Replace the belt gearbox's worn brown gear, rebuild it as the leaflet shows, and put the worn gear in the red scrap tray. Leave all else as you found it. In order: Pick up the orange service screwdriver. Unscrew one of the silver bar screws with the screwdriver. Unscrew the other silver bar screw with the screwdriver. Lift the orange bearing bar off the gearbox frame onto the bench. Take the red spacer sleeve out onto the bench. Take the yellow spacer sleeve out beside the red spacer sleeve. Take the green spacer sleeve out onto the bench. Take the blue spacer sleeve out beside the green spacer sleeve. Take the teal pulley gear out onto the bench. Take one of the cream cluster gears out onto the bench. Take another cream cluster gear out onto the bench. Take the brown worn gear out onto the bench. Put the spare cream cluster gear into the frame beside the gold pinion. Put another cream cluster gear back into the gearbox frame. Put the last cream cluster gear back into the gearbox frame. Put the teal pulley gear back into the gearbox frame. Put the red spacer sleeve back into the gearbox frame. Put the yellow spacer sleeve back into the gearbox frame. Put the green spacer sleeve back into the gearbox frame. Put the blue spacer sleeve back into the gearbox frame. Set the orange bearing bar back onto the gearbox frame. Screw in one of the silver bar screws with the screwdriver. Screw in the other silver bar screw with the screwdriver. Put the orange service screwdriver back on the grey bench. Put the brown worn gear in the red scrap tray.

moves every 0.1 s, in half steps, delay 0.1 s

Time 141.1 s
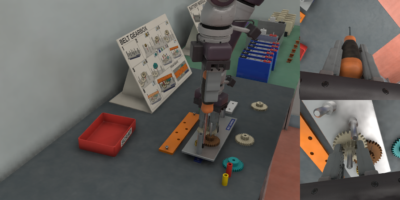C528 R554660498500600500576500436026e585541504 L537594427500600500509500400030e593496432

R508420498
R513406495500498500500
R538424483501490498500
R577462461501480498500
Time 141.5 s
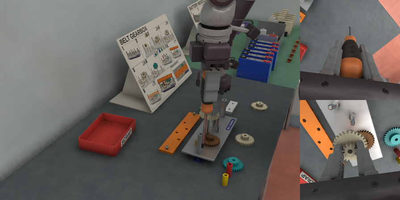C528 R555643497499600500577501437026e591528505 L536594427501600500509500400030e593496432

R592498449500476500500
R594520450498476499500
R575546464499480497500
R546578478499486497500
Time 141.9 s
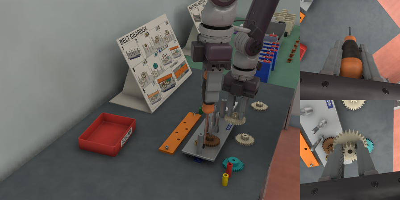C528 R574644487499600500587501451026e599522498 L537594427500600500509500400030e592496432

R524598490
R509602497
R504588501
R504562501
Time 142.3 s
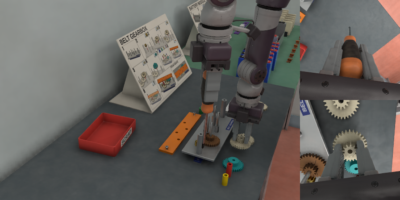C528 R578665485501600501589499454026e593537491 L537594427500600500509500400030e593496432

R504532501
R503512502
hold
hold
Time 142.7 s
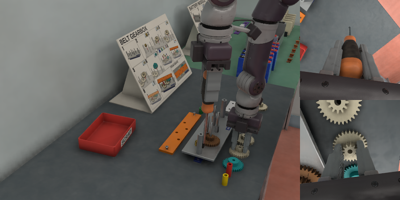C528 R578672485500600500589500454026e591546490 L537594427500600500509500400030e593496432

hold
R502498501
hold
hold
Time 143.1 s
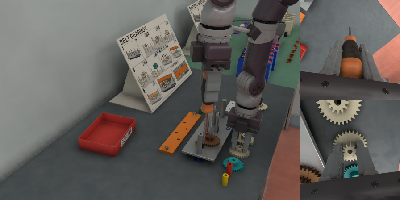C528 R578671485500600500589500454026e591545490 L537594427500600500509500400030e592496432

hold
R502498501500500500516
hold
hold
hold
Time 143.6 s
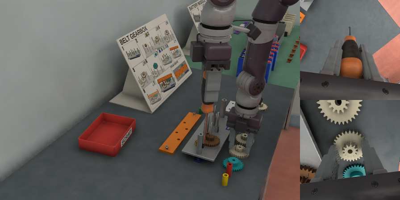C528 R578671485500600500589500454042e591545490 L537594427500600500509500400030e592496432

R503490499
R503464499
R502436501499498502500
R502418501
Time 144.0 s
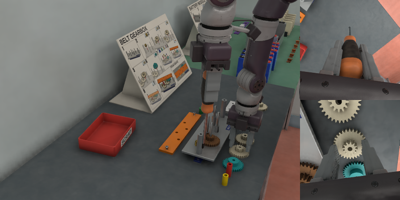C528 R578668485500600500589500454042e592542490 L537594427500600500509500400030e592496432

R496410502
R477414506
R451430508
R426460510
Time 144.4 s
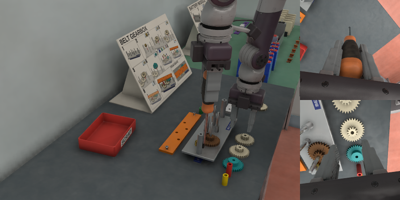C528 R576649485499600499589501455042e598526494 L537594427500600500509500400030e592496432

R416484510
R423496510
R441498508
R472498505
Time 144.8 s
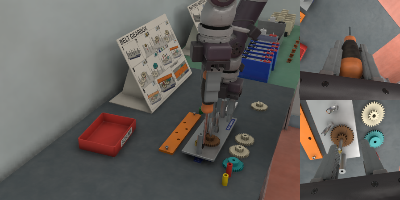C528 R558644487500600499589500455042e594528498 L536594427500600500509500400030e592496432

hold
hold
hold
R502526501500508500497
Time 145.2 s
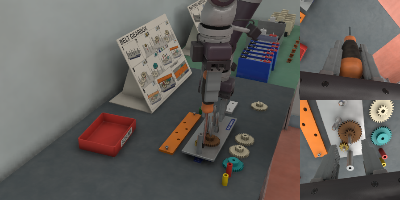C528 R555644487500600500589500455042e592529499 L537594427500600500509500400030e593496432

R500554500500514500500
R502566501500516500507
R503566499501516503500
R504554501501512503500
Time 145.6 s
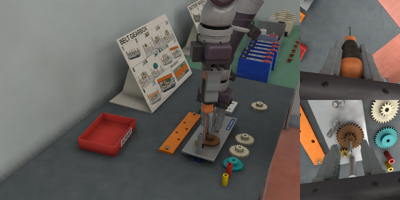C528 R554654487501600500585500448039e589537498 L537594427500600500509500400030e593496432

R504538501
R503518502
hold
hold
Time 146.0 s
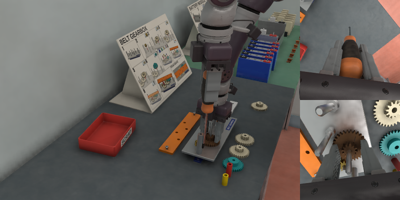C528 R555663487500600500582500443039e587544497 L537594427500600500509500400030e593496432

hold
R503500499500500500461
hold
R502498501
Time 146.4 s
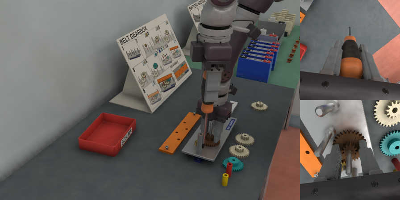C528 R554663487499600500582501443026e587544497 L537594427500600500509500400030e593496432

hold
R503482499
R503452499
R504424501
